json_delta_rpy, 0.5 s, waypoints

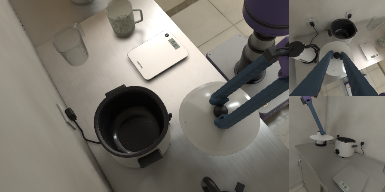R 347 -632 1157, -20 -39 -90, -90 44 1, 42. Camera 556 -914 1979, -42 13 -90, 53 84 -12

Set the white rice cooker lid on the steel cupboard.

{"arm": {"position": {"x": 7.2, "y": 12.3, "z": -122.2}, "rotation": {"roll": 1.0, "pitch": -0.4, "yaw": 0.0}, "grip": 0.17}}
